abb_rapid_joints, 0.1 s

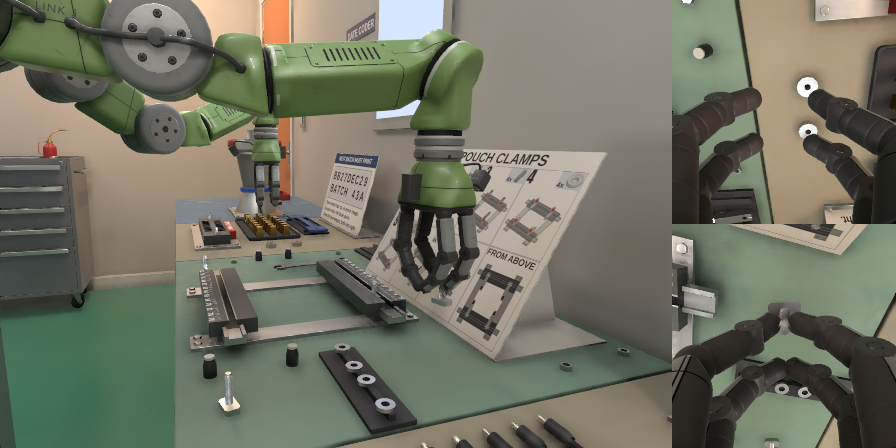R joints 4 -12 81 26 39 -117 110, 526 -230 105, 0 0 -100, 26 -96 0, 3, tips 18 -9 147, 18 10 147, -18 7 146, -18 -5 146. L joints 32 -10 56 67 119 149 -8, 433 413 131, 0 0 -100, 9 100 0, 31, tips 18 23 146, 18 -23 147, -18 -23 146, -18 23 146. Torso joints 767. Base. Camera 230 -708 273, 32 93 -18, 95 -33 1
T_ROB_R: MoveAbsJ [4.1,-11.5,81.4,25.6,39.3,-117.2,109.9], vmax, fine, tool0;
T_ROB_R: g_MoveTo 3.1;
T_ROB_R: Set_thumb [18.4,-8.8,147.0];
T_ROB_R: Set_index [18.4,10.3,146.8];
T_ROB_R: Set_middle [-18.4,7.1,145.9];
T_ROB_R: Set_ring [-18.4,-4.8,145.9];
T_ROB_L: MoveAbsJ [31.8,-10.0,56.1,66.9,119.1,149.1,-8.0], vmax, fine, tool0;
T_ROB_L: g_MoveTo 30.8;
T_ROB_L: Set_thumb [18.4,23.5,146.3];
T_ROB_L: Set_index [18.4,-23.4,146.5];
T_ROB_L: Set_middle [-18.4,-23.1,146.1];
T_ROB_L: Set_ring [-18.4,22.9,146.3];
Set_torso [767.4];
Set_base [0.0,0.0,0.0];

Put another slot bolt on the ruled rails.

T_ROB_R: MoveAbsJ [3.6,-13.2,82.9,26.3,39.3,-117.6,110.6], vmax, fine, tool0;
T_ROB_R: g_MoveTo 0.0;
T_ROB_R: Set_thumb [18.4,-2.7,143.7];
T_ROB_R: Set_index [18.4,0.0,142.7];
T_ROB_R: Set_middle [-18.4,0.8,143.1];
T_ROB_R: Set_ring [-18.4,2.0,142.6];
T_ROB_L: MoveAbsJ [32.6,-10.5,56.4,67.3,119.4,149.1,-8.7], vmax, fine, tool0;
T_ROB_L: Set_thumb [18.4,24.3,145.8];
T_ROB_L: Set_index [18.4,-23.4,146.2];
T_ROB_L: Set_middle [-18.4,-23.4,146.2];
T_ROB_L: Set_ring [-18.4,23.4,146.2];
Set_base [-13.5,16.2,0.0];
